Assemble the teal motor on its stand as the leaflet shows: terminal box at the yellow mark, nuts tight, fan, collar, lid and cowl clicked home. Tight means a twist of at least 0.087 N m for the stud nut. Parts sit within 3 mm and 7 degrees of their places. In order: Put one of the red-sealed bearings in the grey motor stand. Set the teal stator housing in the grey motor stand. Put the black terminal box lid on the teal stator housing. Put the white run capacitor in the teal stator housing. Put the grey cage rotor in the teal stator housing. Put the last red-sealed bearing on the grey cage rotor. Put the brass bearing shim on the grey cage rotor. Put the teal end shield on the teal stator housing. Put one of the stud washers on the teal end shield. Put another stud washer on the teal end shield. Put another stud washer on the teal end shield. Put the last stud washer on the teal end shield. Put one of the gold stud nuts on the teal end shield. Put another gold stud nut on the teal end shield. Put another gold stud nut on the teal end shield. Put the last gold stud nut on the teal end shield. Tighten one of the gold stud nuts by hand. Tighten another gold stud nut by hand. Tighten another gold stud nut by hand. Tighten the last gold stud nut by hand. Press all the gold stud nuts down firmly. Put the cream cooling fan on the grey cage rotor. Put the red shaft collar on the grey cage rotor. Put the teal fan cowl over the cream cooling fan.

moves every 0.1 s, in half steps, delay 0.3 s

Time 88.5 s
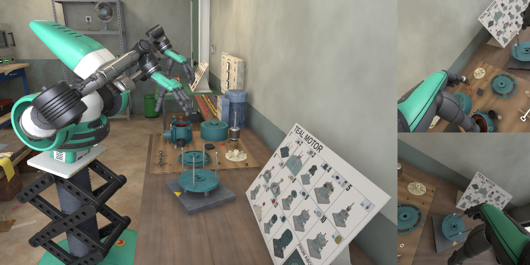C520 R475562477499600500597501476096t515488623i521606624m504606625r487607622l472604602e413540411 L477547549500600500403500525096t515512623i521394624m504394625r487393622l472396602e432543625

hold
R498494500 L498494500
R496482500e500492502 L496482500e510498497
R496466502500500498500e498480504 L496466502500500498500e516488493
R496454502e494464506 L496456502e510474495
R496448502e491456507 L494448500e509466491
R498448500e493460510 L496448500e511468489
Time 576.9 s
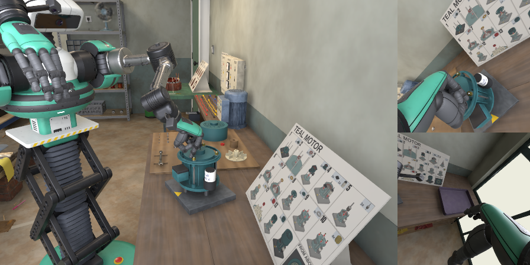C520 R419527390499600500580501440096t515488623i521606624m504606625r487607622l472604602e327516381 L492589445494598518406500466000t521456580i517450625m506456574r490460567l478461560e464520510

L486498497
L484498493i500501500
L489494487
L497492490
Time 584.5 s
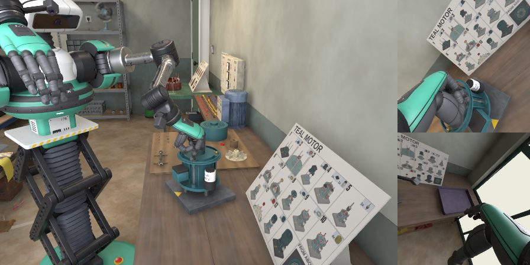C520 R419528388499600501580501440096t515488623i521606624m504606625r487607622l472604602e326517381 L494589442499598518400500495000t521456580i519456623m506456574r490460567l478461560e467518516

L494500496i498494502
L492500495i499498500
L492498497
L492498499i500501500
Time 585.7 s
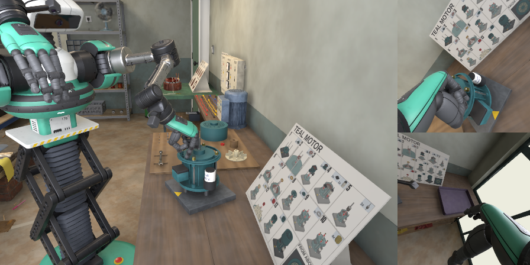C520 R419527390499600501580501440096t515488623i521606624m504606625r487607622l472604602e327517381 L489588445499598519400500493000t521456580i517451625m506456574r490460567l478461560e467518516

L507498513
hold
hold
hold
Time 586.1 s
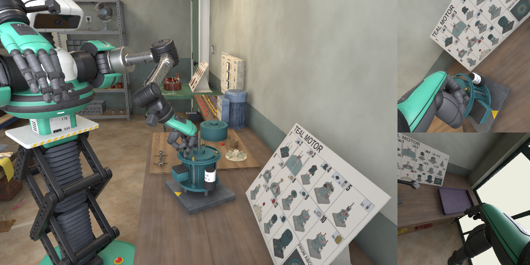C520 R419527389499600501580501440096t515488623i521606624m504606625r487607622l472604602e327517381 L488587444499598519400500493000t521456580i517452625m506456574r490460567l478461560e467517516

hold
hold
L500500496500486500500
L501500492500470500500
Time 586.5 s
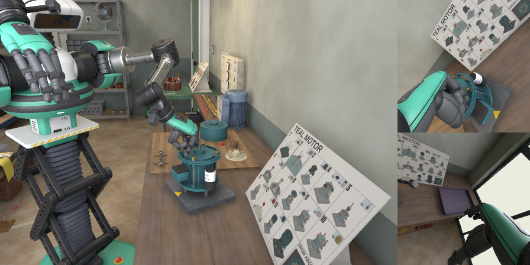C520 R419527390499600501580501440096t515488623i521606624m504606625r487607622l472604602e327517381 L489587445499598519400500493000t521456580i517452625m506456574r490460567l478461560e467517517

L503500492500464500500e486506463
L501500492500464500500
L501498492500464498500
L501498492500466500500
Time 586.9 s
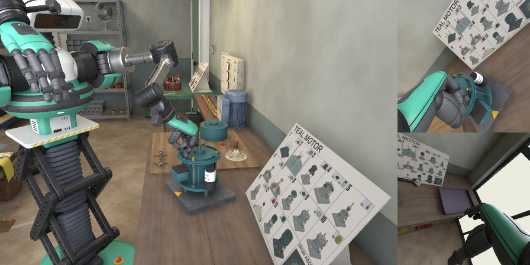C520 R419527390499600500580501440096t515488623i521606624m504606625r487607622l472604602e327517381 L489587444496598519402500482000t521456580i517452625m506456574r490460567l478461560e466519514

L500500496500478500500
hold
hold
hold
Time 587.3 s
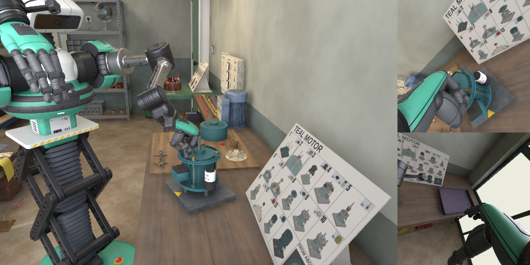C520 R419527389499600501580501440096t515488623i521606624m504606625r487607622l472604602e327517381 L489587442491598517410500457000t521456580i517452625m506456574r490460567l478461560e463521506

L513500485
L524504472498500498500
L533506484
L534506508
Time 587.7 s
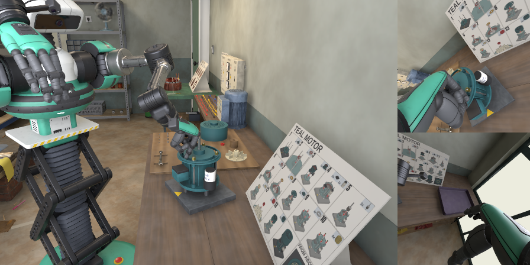C520 R419527390499600500580501440096t515488623i521606624m504606625r487607622l472604602e327517381 L489587442491598517411500454000t521456580i517452625m506456574r490460567l478461560e463521505

L514504531
L491502540e520486537
L484500531
L482500527
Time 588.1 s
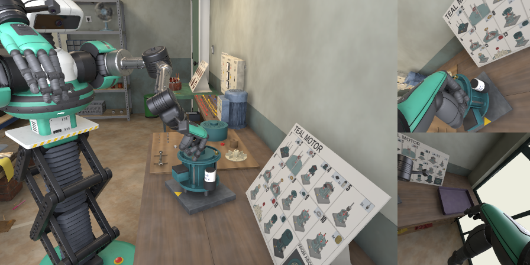C520 R419527389499600501580501440096t515488623i521606624m504606625r487607622l472604602e327517381 L496589441491598517412500453000t521456580i517452625m506456574r490460567l478461560e461523503

L482500525504500502500
Li499497501
L482500525i498497501
L478500523
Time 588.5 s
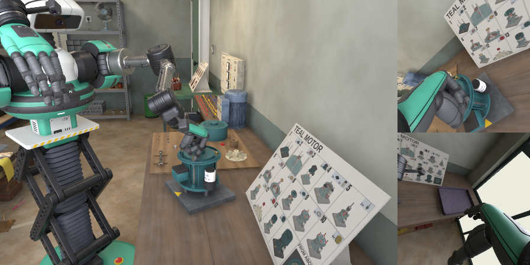C520 R420528388499600501580502440096t515488623i521606624m504606625r487607622l472604602e327517381 L496589441493599515411500454000t521456580i518454624m506456574r490460567l478461560e464521507

L476500522i497497501
L474500522
L476500522
L476500524
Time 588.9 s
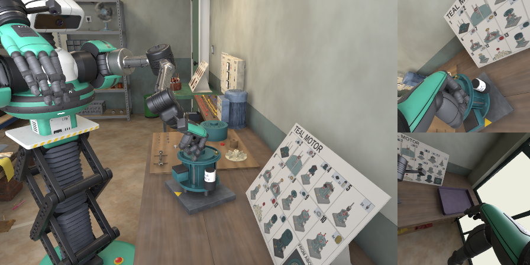C520 R420528388499600501580502440096t515488623i521606624m504606625r487607622l472604602e327517381 L495588441493599514411500454000t521456580i518452625m506456574r490460567l478461560e463521507

L474500524
L472500522i498502499
L470500522i498503499
L479494513i498499500
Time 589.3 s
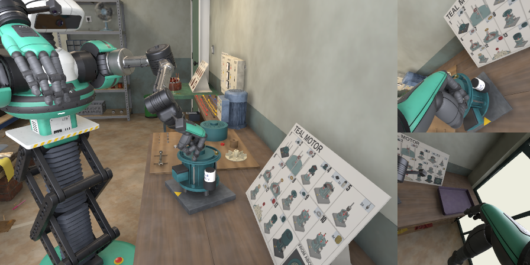C520 R420528388499600501580502440096t515488623i521606624m504606625r487607622l472604602e327517381 L494588441493599514411500455000t521456580i518449626m506456574r490460567l478461560e463521506

L486496497i499499500
L489500485
L493498482i500499500
L497494486i500501500
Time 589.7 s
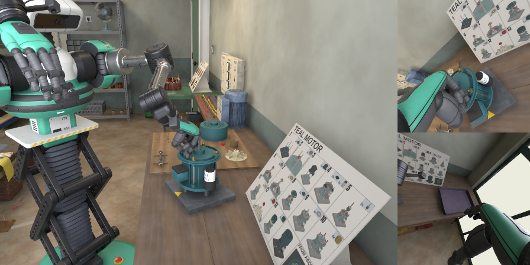C520 R418527391499600500580501440096t515488623i521606624m504606625r487607622l472604602e327517381 L489588444492598516411500454000t521456580i517452624m506456574r490460567l478461560e463521507

L500492502i500500501
L501494516
L503496516
L504500506
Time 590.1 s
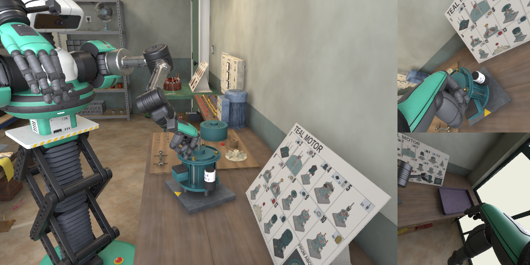C520 R419528389499600501580501440096t515488623i521606624m504606625r487607622l472604602e327517381 L488587440492598517411500454000t521456580i517452625m506456574r490460567l478461560e462522504

hold
hold
hold
hold
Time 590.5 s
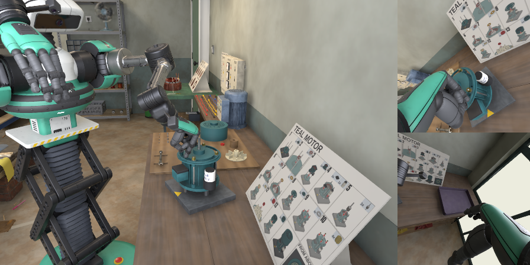C520 R419527390499600500580501440096t515488623i521606624m504606625r487607622l472604602e327517381 L489587443492598516411500454000t521456580i517453624m506456574r490460567l478461560e463521506

L515502481502488500500
L528506466502476500500
L535508482500472500500
L535506510500474500500
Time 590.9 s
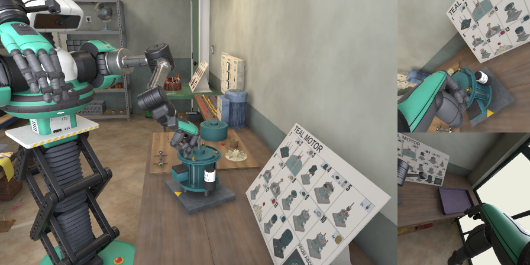C520 R419527390499600500580501440096t515488623i521606624m504606625r487607622l472604602e327517381 L489587442491598516412500453000t521456580i517453624m506456574r490460567l478461560e463521506

L512504531500484500500
L486502537e522482536
L480500527500500500500e516482529
Li499497501e509498517
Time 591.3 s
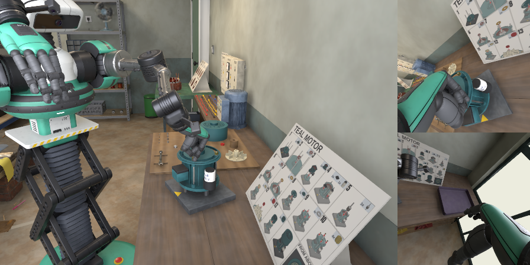C520 R419527389499600501580501440096t515488623i521606624m504606625r487607622l472604602e327517381 L496589440487598516423500437000t521456580i517453624m506456574r490460567l478461560e458526498

L487498519i499494502
Li498493502
L502502506i498493503
L500504496i499494502
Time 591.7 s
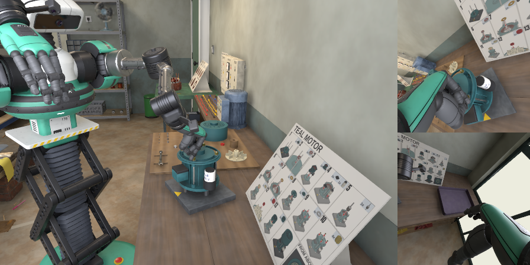C520 R419528389499600501580501440096t515488623i521606624m504606625r487607622l472604602e327517381 L493589443488598515423500436000t521457581i519459622m506456574r490460567l478461560e461524502

L497502490
L497502490i498492503
L496502494
L498502496
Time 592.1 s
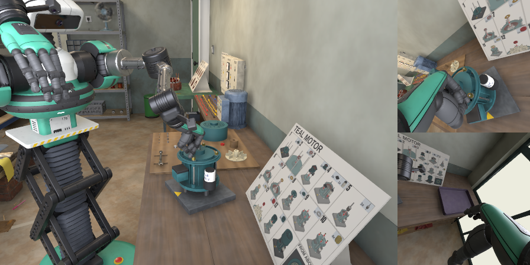C520 R419527390499600500580501440096t515488623i521606624m504606625r487607622l472604602e327517381 L492588445488598515423500436000t521456581i518456623m506456574r490460567l478461560e461524503

L498500496i499495501
L496500494
L494498494
L493498491
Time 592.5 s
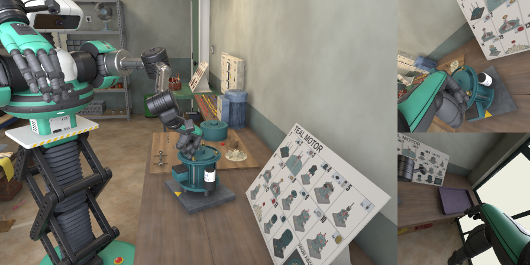C520 R419527390499600501580501440096t515488623i521606624m504606625r487607622l472604602e327517381 L491588443488598515423500436000t521456580i517451625m506456574r490460567l478461560e461524502

L487498489i500499500
L485498487i500501500
L493494486i500501500
L501492488
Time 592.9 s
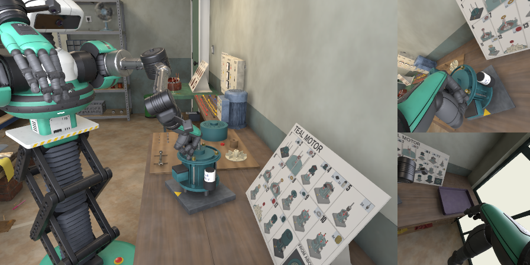C520 R419527389499600501580501440096t515488623i521606624m504606625r487607622l472604602e327517381 L490588442488598515423500436000t521456580i517451625m506456574r490460567l478461560e460525501

L502494502
L501496516
L501498514
hold
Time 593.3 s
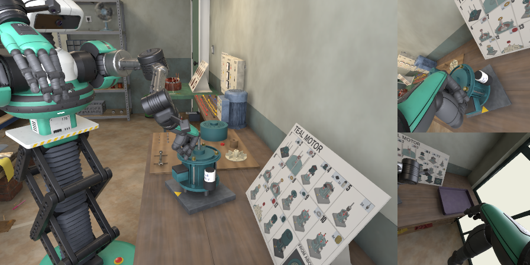C520 R419527390499600501580501440096t515488623i521606624m504606625r487607622l472604602e327517381 L488587439488598515423500436000t521456580i517452624m506456574r490460567l478461560e458525498

hold
hold
hold
hold
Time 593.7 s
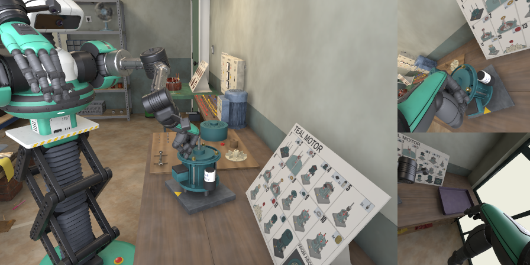C520 R419527390499600500580501440096t515488623i521606624m504606625r487607622l472604602e327517381 L489587441488598515423500436000t521456580i517453624m506456574r490460567l478461560e460524500

L517504487
L532510476
L537510492
L533508516e507498511
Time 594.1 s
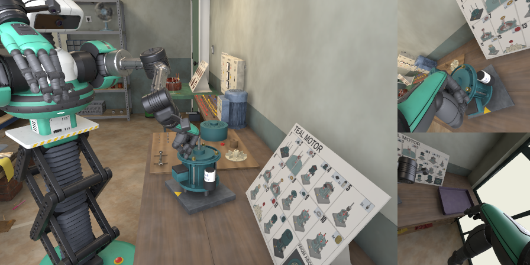C520 R419527390499600501580501440096t515488623i521606624m504606625r487607622l472604602e327517381 L489587441488598515423500436000t521456580i517453624m506456574r490460567l478461560e460524500

L510504533
L484500537
L480500529
Li499496501
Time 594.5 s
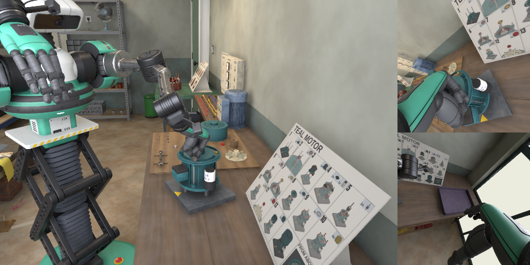C520 R419527389499600501580501440096t515488623i521606624m504606625r487607622l472604602e327517381 L496589441488598515423500436000t521456580i517454624m506456574r490460567l478461560e458526497

Li498492503
L483498521i498491503
Li498490503
Li497488504
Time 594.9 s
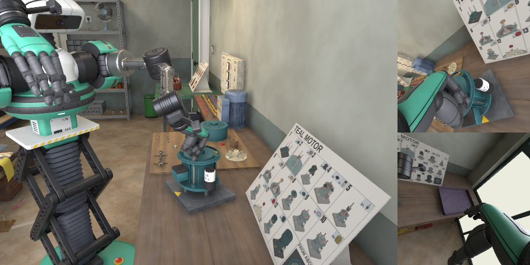C520 R420528388499600501580502440096t515488623i521606624m504606625r487607622l472604602e327517381 L495589442489598514423500437000t521457581i519458622m506456574r490460567l478461560e461524502

Li497487504
L489500521i497486505
L495498508i496485505
L496500496i497486504
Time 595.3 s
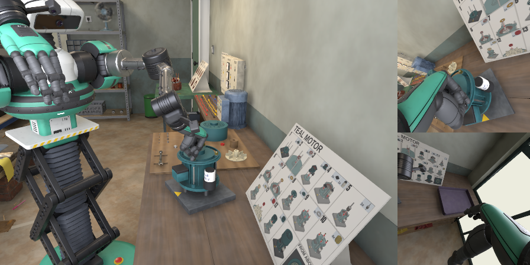C520 R420528388499600501580501440096t515488623i521606624m504606625r487607622l472604602e327517381 L493589443488598515423500437000t521457581i519460622m506456574r490460567l478461560e461524502

hold
L498502494i498495501
Li498496501
Li499501500
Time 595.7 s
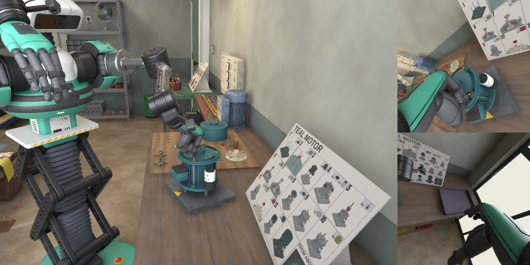C520 R419527390499600500580501440096t515488623i521606624m504606625r487607622l472604602e327517381 L491589444488598515423500436000t521456580i516446626m506456574r490460567l478461560e461524503

Li500504499
L502504496i500506499
L495502492i500505499
L489500485i500505498
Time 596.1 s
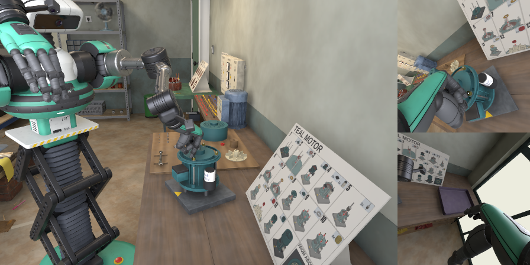C520 R419527390499600500580501440096t515488623i521606624m504606625r487607622l472604602e327517381 L491589444488598515423500436000t521456580i516443627m506456574r490460567l478461560e461524502

L485498483i500505498
L485498485i500503499
L491494485
L499492488i500498501
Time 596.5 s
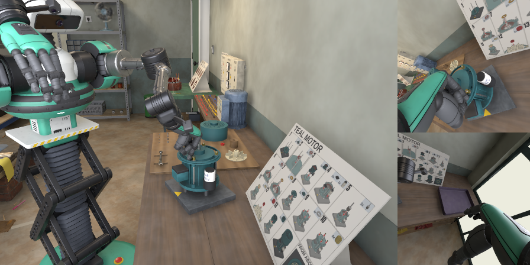C520 R419527390499600500580501440096t515488623i521606624m504606625r487607622l472604602e327517381 L490589442488598515423500436000t521456580i517451625m506456574r490460567l478461560e460525501

L502494502
L501496514i500499500
L501498514
hold
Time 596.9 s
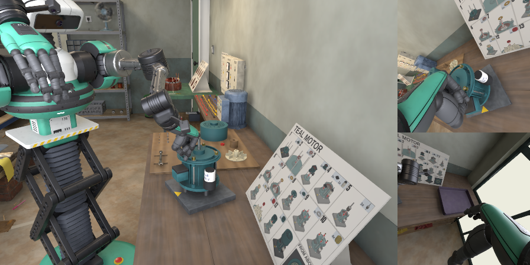C520 R419527390499600500580501440096t515488623i521606624m504606625r487607622l472604602e327517381 L488588439488598515423500436000t521456580i517453624m506456574r490460567l478461560e458525498

Li500501500
Li500500501
hold
hold
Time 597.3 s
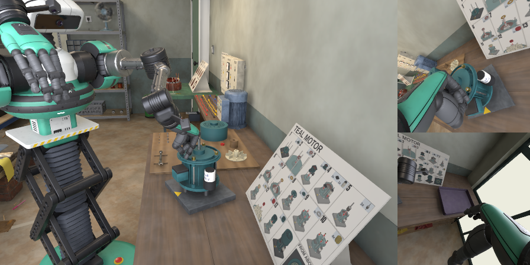C520 R419527390499600500580501440096t515488623i521606624m504606625r487607622l472604602e327517381 L488587442488598515423500436000t521456580i517452624m506456574r490460567l478461560e460524501

L519502483500492500500
L538504472500484500500
L539506491500482500500
L531504518498484498500
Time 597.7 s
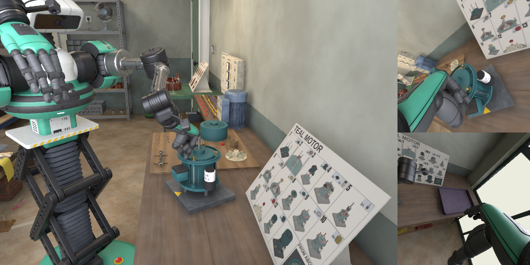C520 R419527390499600501580501440096t515488623i521606624m504606625r487607622l472604602e327517381 L489587441488598515423500436000t521456580i518453624m506456574r490460567l478461560e460524500

L508504533498490498500e522490530
L482502535e529482542
L478500525
L479500519i499497501
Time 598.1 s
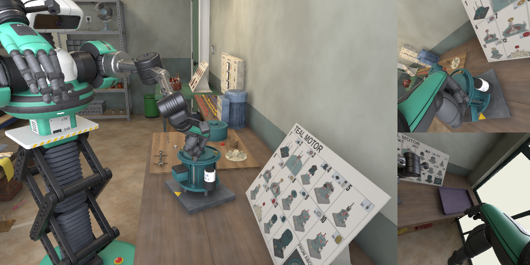C520 R419527389499600501580501440096t515488623i521606624m504606625r487607622l472604602e327517381 L496589441486598513432500427000t521456580i518453624m506456574r490460567l478461560e456528494

L487498515502498500500
Li498493503
L502504504
L502504496i498494502
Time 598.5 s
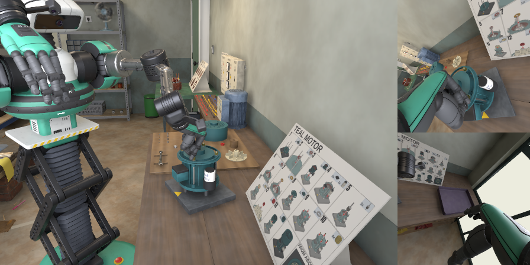C520 R419528389499600501580501440096t515488623i521606624m504606625r487607622l472604602e327517381 L493588443486598512432500427000t521457581i519459622m506456574r490460567l478461560e460525500

L499502492i498491503
L499502492i498490503
L498502494i498491503
L500502496i499494502
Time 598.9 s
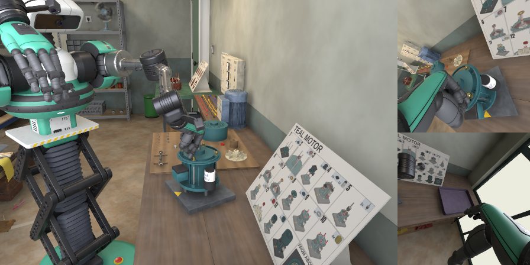C520 R419527390499600500580501440096t515488623i521606624m504606625r487607622l472604602e327517381 L492588444486598513433500426000t521456581i518457623m506456574r490460567l478461560e459526500

L498502496i498494502
L496500494
L496500494
L495500492i499497501
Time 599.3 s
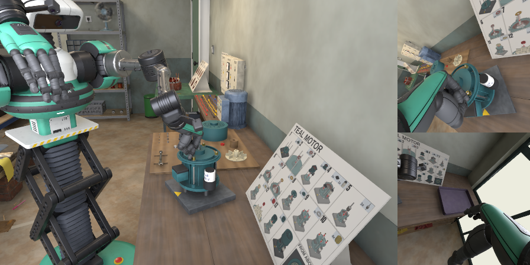C520 R419527390499600501580501440096t515488623i521606624m504606625r487607622l472604602e327517381 L491588443486598513433500426000t521456580i517451625m506456574r490460567l478461560e459526498

L491498489i499497501
L489496487i500502499
L495494486i501505499
L501492486i501506498
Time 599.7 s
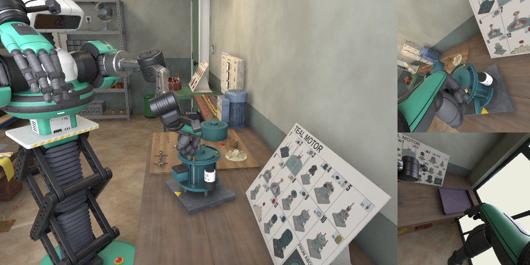C520 R419527390499600501580501440096t515488623i521606624m504606625r487607622l472604602e327517381 L490588441486598513433500426000t521456580i516446626m506456574r490460567l478461560e458526497

L502494500
L499498516
L499498516i500502500
Li500502500
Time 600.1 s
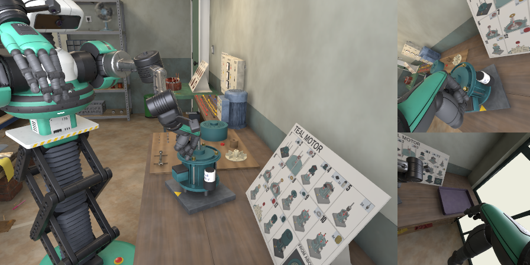C520 R419527389499600501580501440096t515488623i521606624m504606625r487607622l472604602e327517381 L489587438486598513433500426000t521456580i517451625m506456574r490460567l478461560e455527494

hold
Li500499500
hold
Li500498501
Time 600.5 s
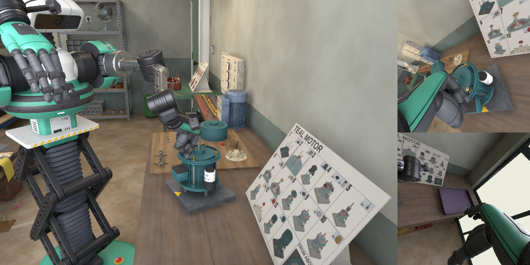C520 R419527390499600500580501440096t515488623i521606624m504606625r487607622l472604602e327517381 L489587441486598513433500426000t521456580i517453624m506456574r490460567l478461560e457526497

L510502495
L527508482
L535510486
L533508510500502500500
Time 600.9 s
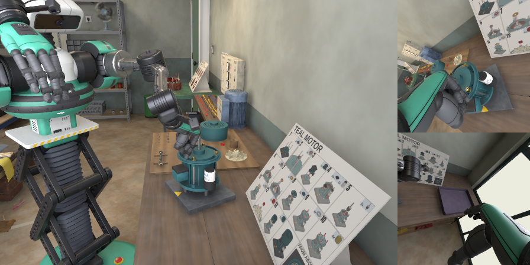C520 R419527390499600501580501440096t515488623i521606624m504606625r487607622l472604602e327517381 L489587440486598513433500426000t521456580i518454624m506456574r490460567l478461560e457526497

L518506529
L490502535500500500500e531480542
L476500528
L477502520i499496501
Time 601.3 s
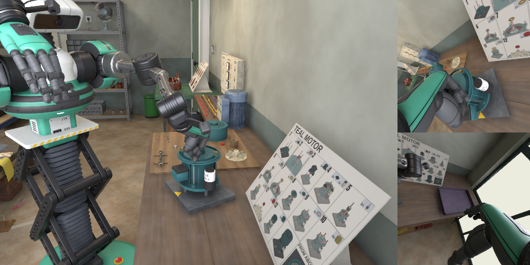C520 R419527389499600501580501440096t515488623i521606624m504606625r487607622l472604602e327517381 L496589440486598513432500426000t521456580i518453624m506456574r490460567l478461560e454529493

hold
hold
Li498495502
Li498493503
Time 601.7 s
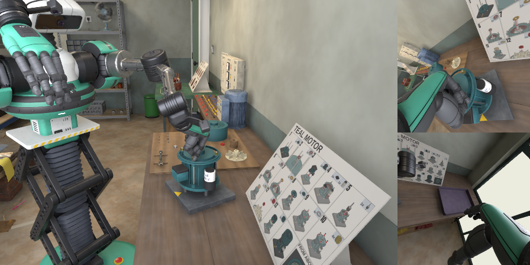C520 R420528388499600501580502440096t515488623i521606624m504606625r487607622l472604602e327517381 L495589442487598512432500426000t521457581i519458622m506456574r490460567l478461560e459525499

Li498493503
Li498492503
L502502494i497491502
L495498488i497490503
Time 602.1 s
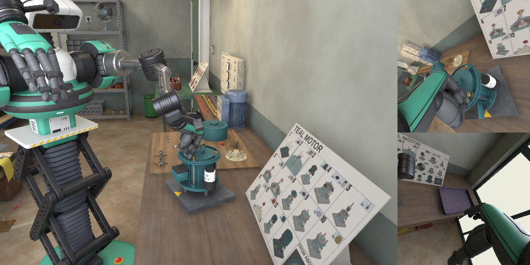C520 R418527390500600500580501440096t515488623i521606624m504606625r487607622l472604602e327517381 L492589445486598513432500426000t521457581i518456623m506456574r490460567l478461560e459526500

L495498488
Li498495501
Li498497501
L502502498i499501500
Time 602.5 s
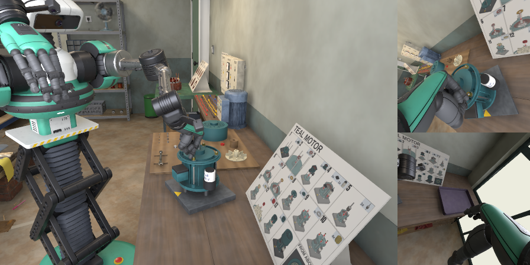C520 R419527390499600500580501440096t515488623i521606624m504606625r487607622l472604602e327517381 L491589444486598513432500426000t521456580i516448626m506456574r490460567l478461560e459526499

Li499499500
Li499499500
L500502494i499501500
L493500487i499502499
L489500483
L487498481i500505499
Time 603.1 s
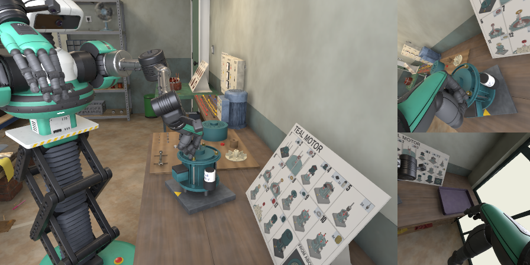C520 R419527390499600500580501440096t515488623i521606624m504606625r487607622l472604602e327517381 L491589443486598513433500426000t521456580i516447626m506456574r490460567l478461560e459526499

L489496483i500502500
L497492484i501504499
L502492494i500502499
L501496510
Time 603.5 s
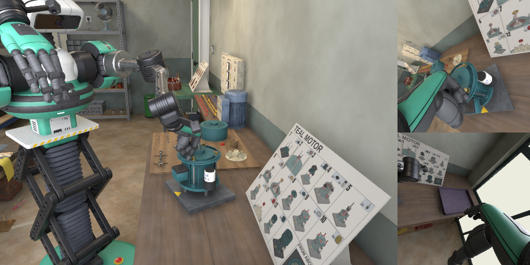C520 R419527389499600501580501440096t515488623i521606624m504606625r487607622l472604602e327517381 L489589440486598513433500426000t521456580i517449625m506456574r490460567l478461560e457526496

L501498516
L499498510i500498501
Li500498501
hold
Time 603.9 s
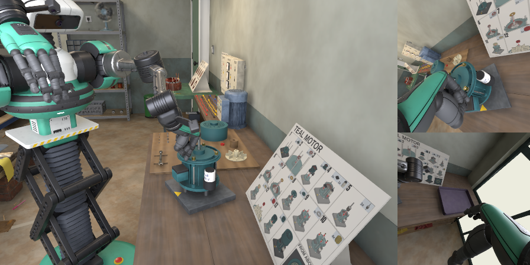C520 R419527389499600501580501440096t515488623i521606624m504606625r487607622l472604602e327517381 L489588439486598513433500426000t521456580i518454624m506456574r490460567l478461560e456526495

hold
hold
L500500504500516500500
L497500508500530500500
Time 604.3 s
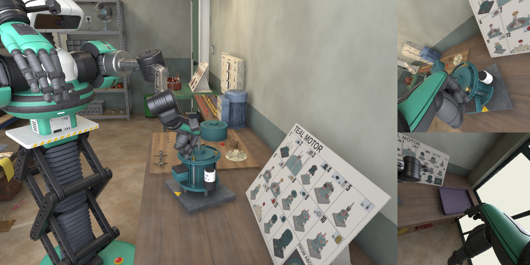C520 R419527390499600501580501440096t515488623i521606624m504606625r487607622l472604602e327517381 L489587441486598513433500426000t521456580i518453624m506456574r490460567l478461560e457526497

L497498510500536500500
L497498508500536500500
L497498508500536500500e518482535
L497500508500536502500e516480535
